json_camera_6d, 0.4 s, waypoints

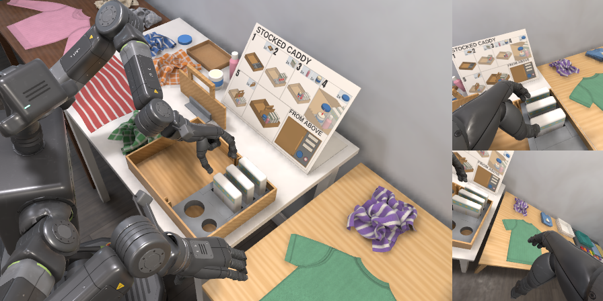R -34 232 762, -1 65 76, 94 -24 22, 96, tips 15 -12 123, 21 106 124, 4 106 125, -13 107 122, -28 104 102. L -15 28 1036, 33 80 49, -76 54 -37, 60, tips 15 -9 124, 23 -84 126, 7 -85 125, -10 -41 66, -22 -39 60. Base. Camera 1805, 1 -65 -76
{"right": {"position": [-0.034, 0.232, 0.762], "rotation": [-0.328, -0.718, 0.614, 0.945, -0.244, 0.220], "gripper": 0.096, "thumb": [0.015, -0.012, 0.123], "index": [0.021, 0.106, 0.124], "middle": [0.004, 0.106, 0.125], "ring": [-0.013, 0.107, 0.122], "little": [-0.028, 0.104, 0.102]}, "left": {"position": [-0.015, 0.028, 1.036], "rotation": [0.564, 0.249, -0.787, -0.756, 0.539, -0.371], "gripper": 0.060, "thumb": [0.015, -0.009, 0.124], "index": [0.023, -0.084, 0.126], "middle": [0.007, -0.085, 0.125], "ring": [-0.010, -0.041, 0.066], "little": [-0.022, -0.039, 0.060]}, "base": [0.000, 0.000, 0.000]}

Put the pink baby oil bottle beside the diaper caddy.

{"right": {"position": [-0.035, 0.232, 0.762], "rotation": [-0.328, -0.717, 0.615, 0.945, -0.243, 0.220], "gripper": 0.096, "thumb": [0.015, -0.012, 0.123], "index": [0.021, 0.106, 0.124], "middle": [0.004, 0.106, 0.125], "ring": [-0.013, 0.107, 0.122], "little": [-0.028, 0.104, 0.102]}, "left": {"position": [-0.053, -0.117, 1.081], "rotation": [0.607, 0.360, -0.708, -0.770, 0.487, -0.413], "gripper": 0.062, "thumb": [0.015, -0.008, 0.124], "index": [0.023, -0.085, 0.126], "middle": [0.006, -0.085, 0.125], "ring": [-0.010, -0.041, 0.066], "little": [-0.021, -0.039, 0.060]}, "base": [0.000, 0.000, 0.000]}
